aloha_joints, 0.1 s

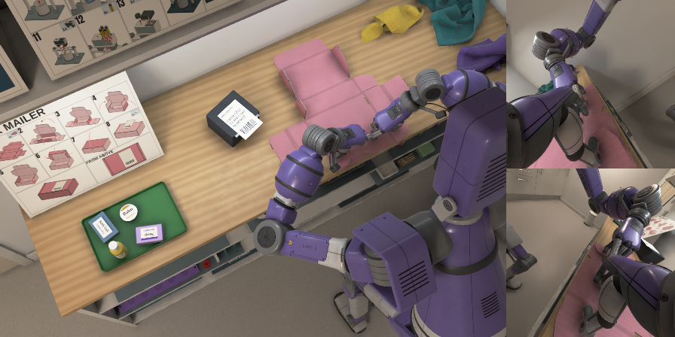R joints 90 53 -60 119 93 -70 -32, 420 -93 0, 1 -1 -100, 1 100 -1, 30, tips 15 16 107, 16 79 108, 6 44 74, -11 40 66. L joints 76 38 -44 118 86 -74 -29, 419 21 11, 0 -17 -98, 0 98 -17, 28, tips 16 -16 107, 16 -75 107, 6 -44 74, -10 -41 66. Torso joints 331. Base. Camera 43 575 1367, 32 -18 -93, -47 -89 1
[1.335, 0.667, -0.765, 2.054, 1.503, -1.299, -0.514, 0.30, 0.016, -0.016, 0.107, 0.016, -0.075, 0.107, 0.006, -0.044, 0.074, -0.010, -0.041, 0.066, 1.574, 0.921, -1.044, 2.076, 1.617, -1.223, -0.552, 0.32, 0.015, 0.016, 0.107, 0.016, 0.079, 0.108, 0.006, 0.044, 0.074, -0.011, 0.040, 0.066, 0.331, 0.000, 0.000, 0.000]

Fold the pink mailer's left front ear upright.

[1.335, 0.656, -0.777, 2.045, 1.490, -1.299, -0.513, 0.33, 0.016, -0.015, 0.107, 0.016, -0.080, 0.108, 0.006, -0.044, 0.074, -0.010, -0.041, 0.066, 1.560, 0.915, -1.062, 2.063, 1.595, -1.220, -0.558, 0.43, 0.016, 0.010, 0.107, 0.014, 0.090, 0.111, 0.006, 0.044, 0.074, -0.011, 0.040, 0.066, 0.330, 0.000, 0.000, 0.000]
